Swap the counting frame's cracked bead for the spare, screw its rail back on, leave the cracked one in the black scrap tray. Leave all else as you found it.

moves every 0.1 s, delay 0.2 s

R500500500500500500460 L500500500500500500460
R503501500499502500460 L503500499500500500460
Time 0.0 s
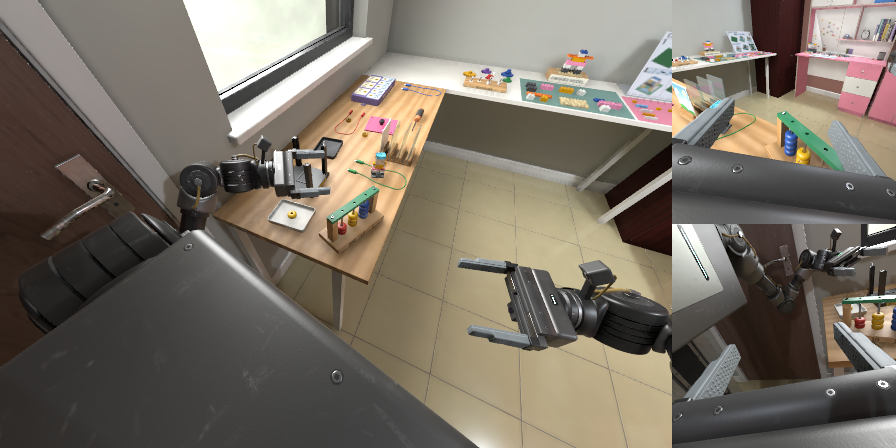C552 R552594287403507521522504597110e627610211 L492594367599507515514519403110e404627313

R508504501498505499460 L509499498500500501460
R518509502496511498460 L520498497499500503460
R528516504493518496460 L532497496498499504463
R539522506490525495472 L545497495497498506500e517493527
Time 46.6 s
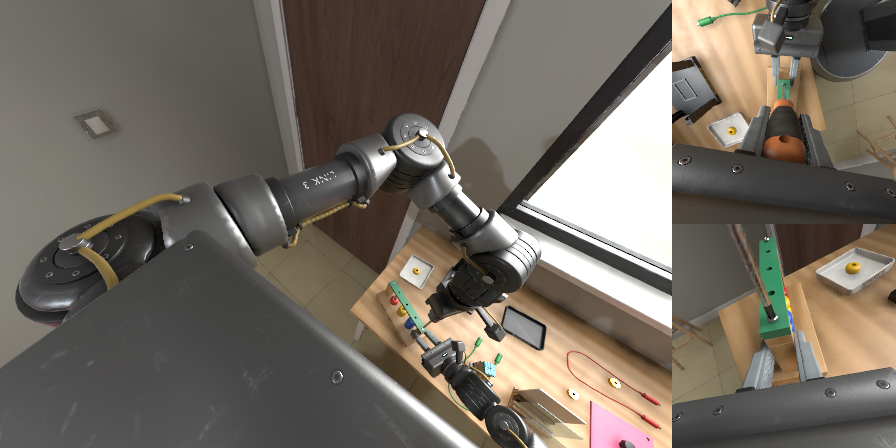C552 R565701297463547580591500542024e603632190 L565655295500600500407500463032e525556330

L500503501500434500500
L500503501500434500500e499511500
L499503501500435500500e498506501
L499503501500435500500e501500499
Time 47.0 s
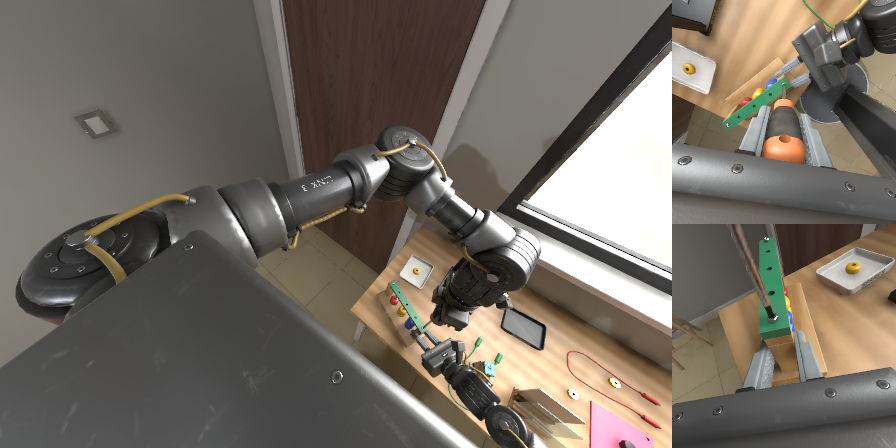C552 R565701297463547580591500542024e603632191 L566655295500600500469500405032e524561331

L500503500500434500500e502500498
L500503501500434501500e503500497
L500503500500434501500e501504498
L500503501501434500500e500503499
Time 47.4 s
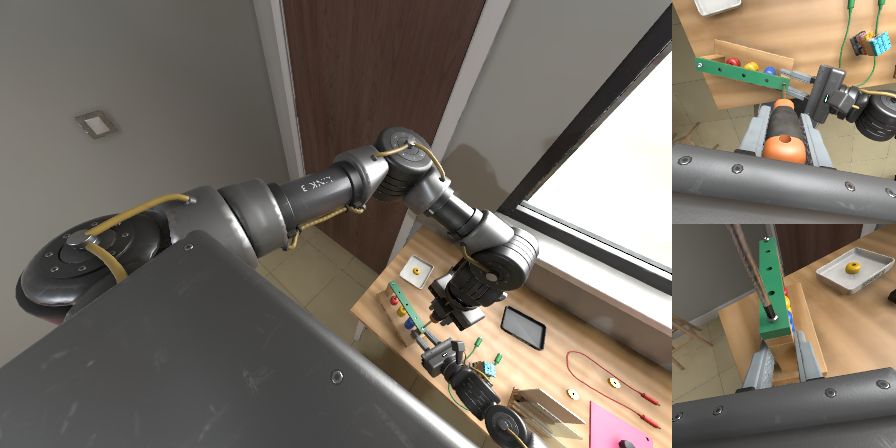C552 R565701297463547580591500542024e603632191 L566655295500600500552500415032e523562331

L499503501501434500500e500502499
L499503501500434500500e500501500
L500503501500434500500e501500499
L500503501500435501500e502501498
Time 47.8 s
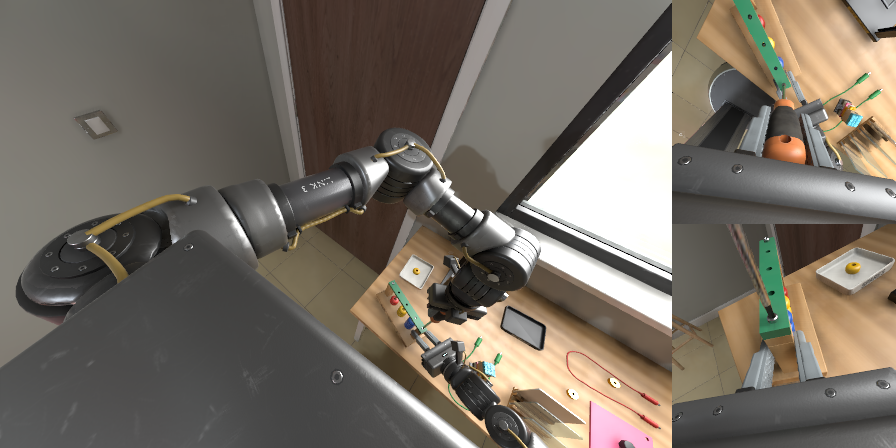C552 R565701297463547580591500542024e603632191 L566655295500600500599500485032e523563331

L500503501501435501500e502501497
L499503501501434500500e499504500
L499503501501434500500e499502500
L499503501500434500500e500503500
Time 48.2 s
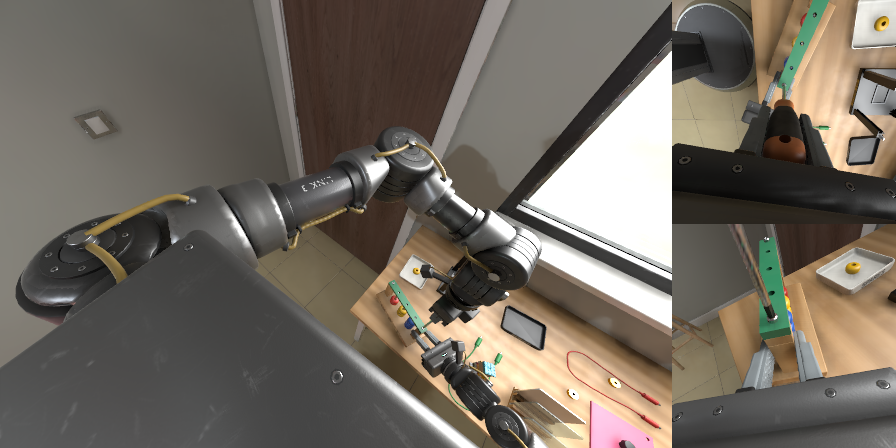C552 R565701297463547580591500542024e603632191 L566655295500600500575500566032e523562331

L499503501500447501500e502501498
L499503501500470501500
hold
hold
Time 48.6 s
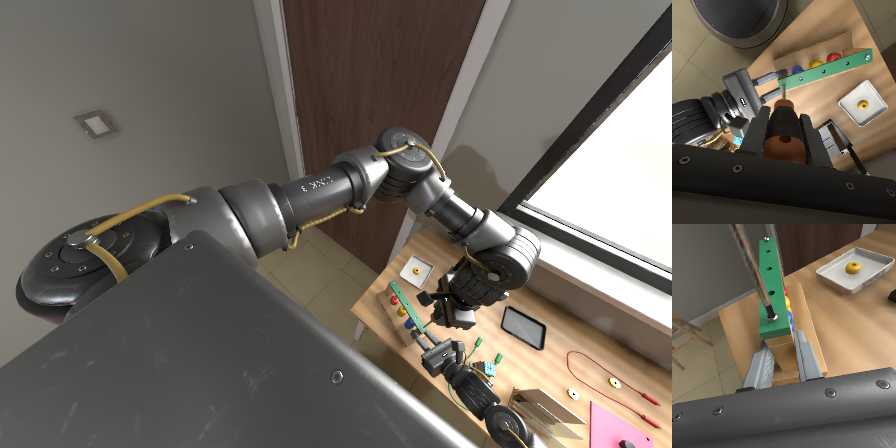C552 R565701297463547580591500542024e603632190 L566655295500600499508501600032e523562331

L499503501501500500500
hold
hold
L499499500501505500500
L499495500501514500500
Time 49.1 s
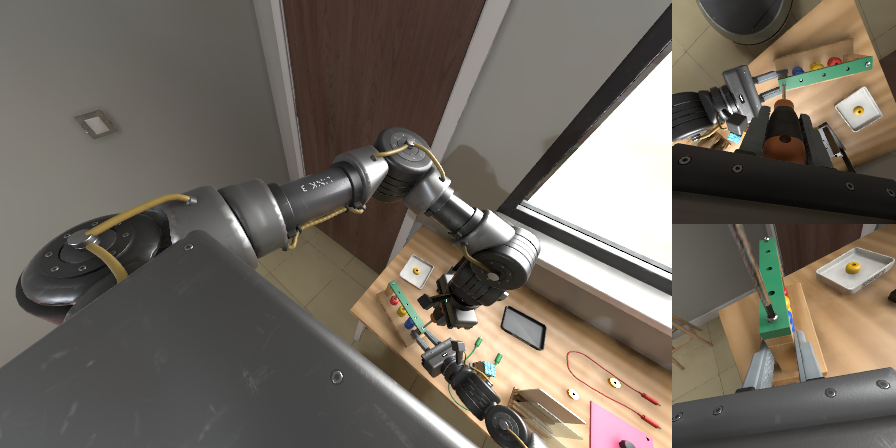C552 R565701297463547580591500542024e603632191 L566655295500600499505501600032e523562331

L499494500501534500500
L500496500500552501500e504483496
L500499500500563501500e505480494
L500500500500565500500
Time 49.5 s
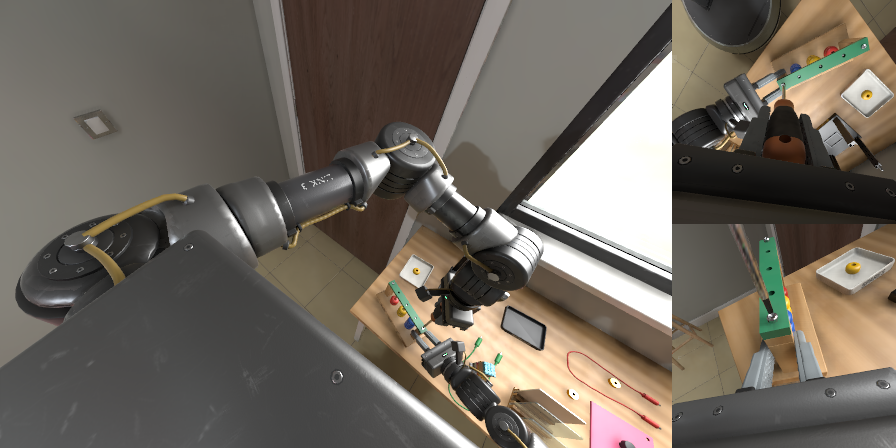C552 R565701297463547580591500542024e603632190 L565653295500600500534500594032e523560331

L500500500500566500500
L500499500500565500500
L500499500500566500500e504489497
L499499500500566500500e502493500
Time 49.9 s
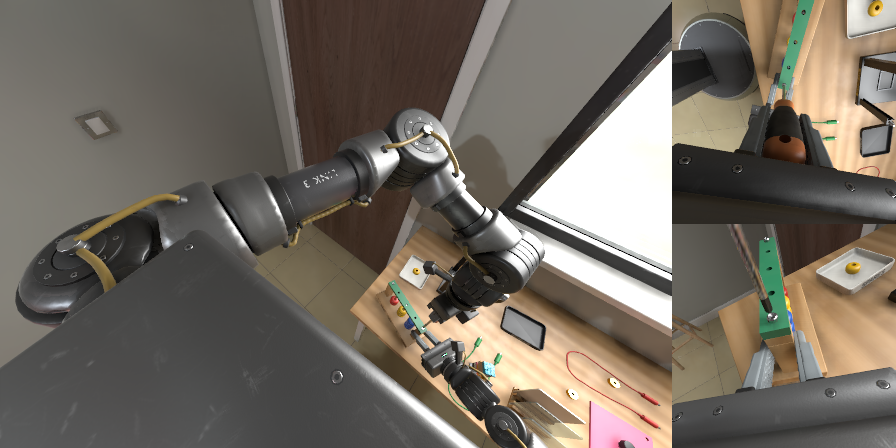C552 R565701297463547580591500542024e603632191 L565654295499600500594500534032e526554329

L499500500500566500500e500499501
L499500500500566500500e500500501
L500500500500566500500e500500501
L500499500500566500500e500500501
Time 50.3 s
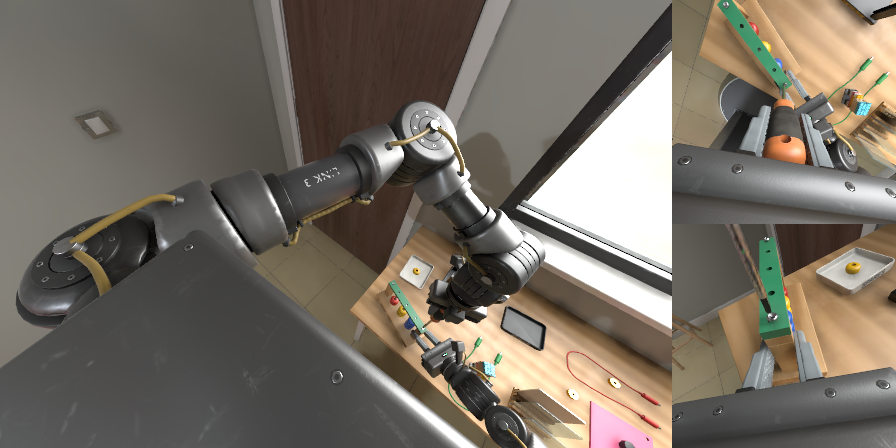C552 R565701297463547580591500542024e603632190 L565654295500600500586500448032e526550328

L499500500500566500500e500499501
L499499500500566500500e500497501
L499500500500566500500e500499501
L500499500500566500500e500498501
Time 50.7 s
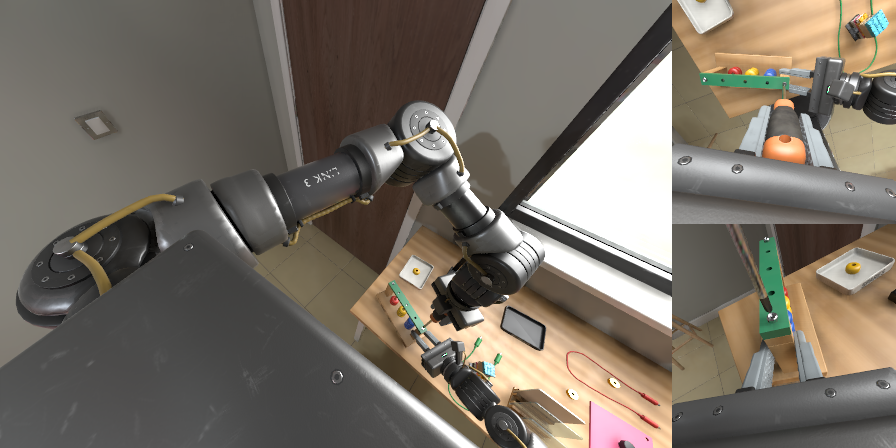C552 R565701297463547580591500542024e603632191 L565654295500600500514500401032e526551328

L500500500500565500500e500499501
L500500500500566500500e499503502
L500500500500567500500
L500500501500564500500e499502502
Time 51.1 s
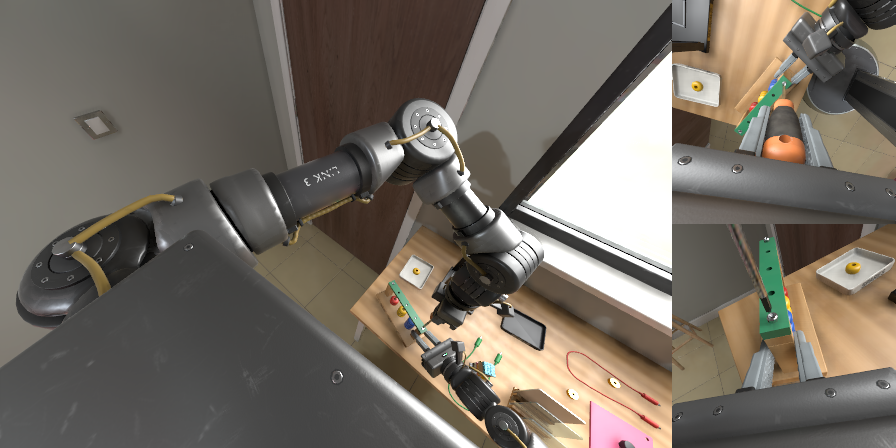C552 R565701297463547580591500542024e603632190 L565654295500600500432500427032e526550328

L500500501500555500500
L499501500500542501500
L500501500500524500500
L500503499500510500500
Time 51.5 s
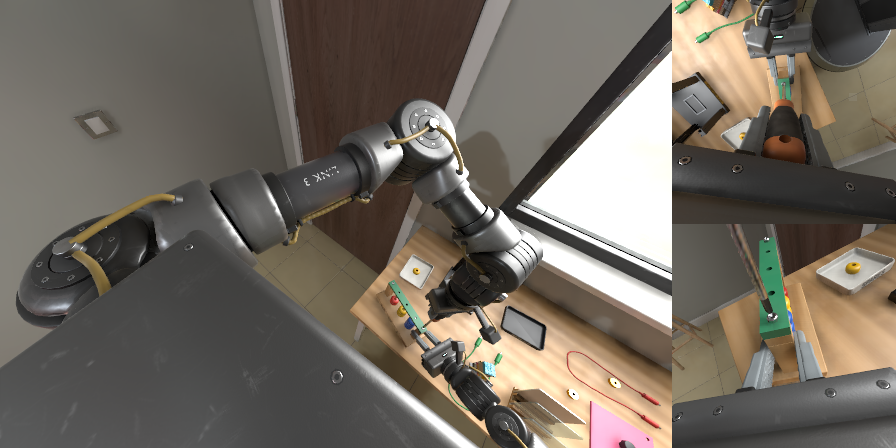C552 R565701297463547580591500542024e603632190 L565654295500600500400500498032e526550328

L500504499
L500504500500496500500
L499503500500476500500
L499502500500453500500
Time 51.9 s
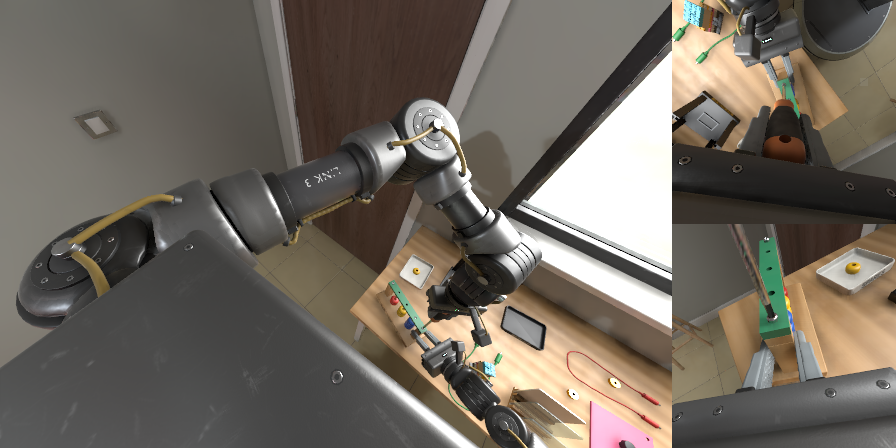C552 R565701297463547580591500542024e603632190 L565655295500600500401500512032e527549327

L499502500500439500500
L499502501499434500500
L499502501499435500500
L499502501500435500500e497516503
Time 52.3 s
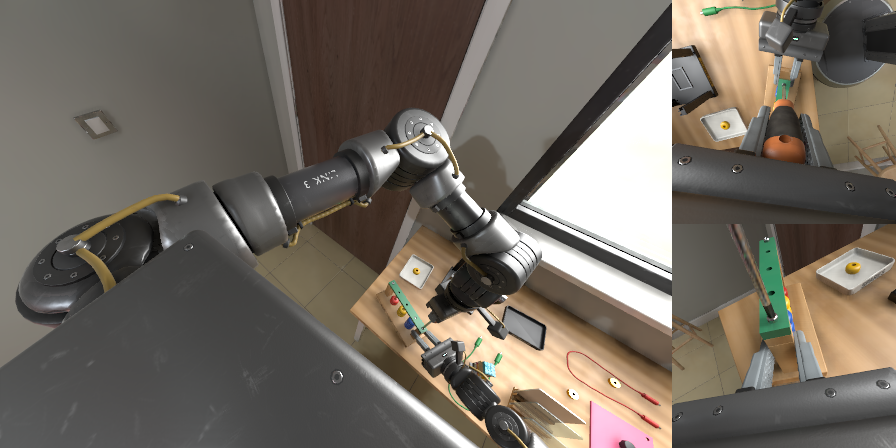C552 R565701297463547580591500542024e603632191 L565655295501600500412501453032e526554329

L500502500500435501500
L500502500500434501500
L499502501500434500500e498510501
L499502501500434500500e497505502
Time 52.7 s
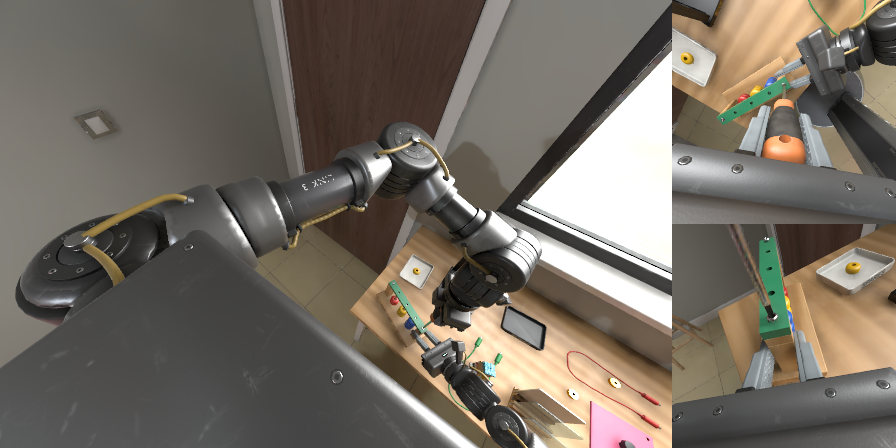C552 R565701297463547580591500542024e603632190 L566655295500600500479500402032e524560331

L499502501500434500500e500499500
L499502500500434500500
L500502500500435501500e500500499
L500502501500435501500e500500499
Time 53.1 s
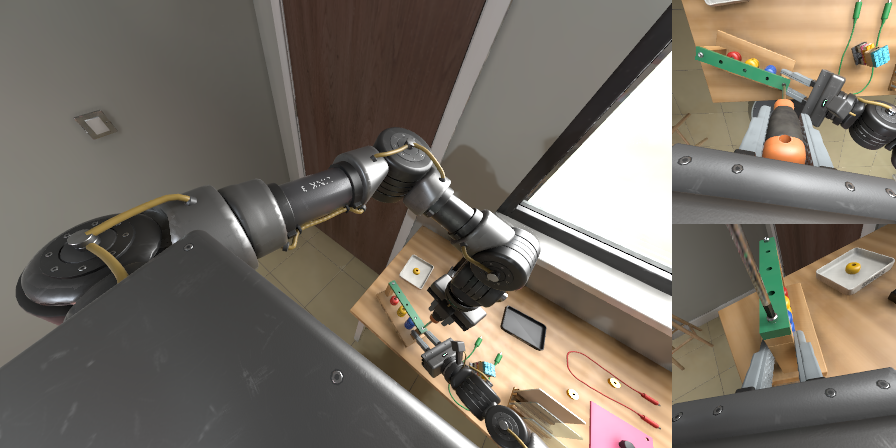C552 R565701297463547580591500542024e603632191 L566655295501600500561500421032e523562331

L500502501500434501500e503498497
L499502500500434500500e500502500
L499502501500434500500e500502500
L499502501500435500500e500500500
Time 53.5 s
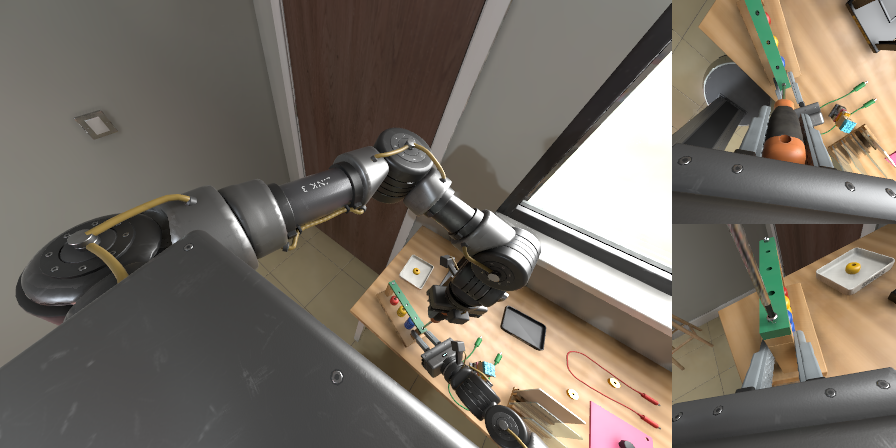C552 R565701297463547580591500542024e603632191 L566655295500600500600500496032e523562331

L499502501500434501500e502501498
L499502501500435501500e501501499
L499502501500435501500e501502499
L499502501500439500500e500499500
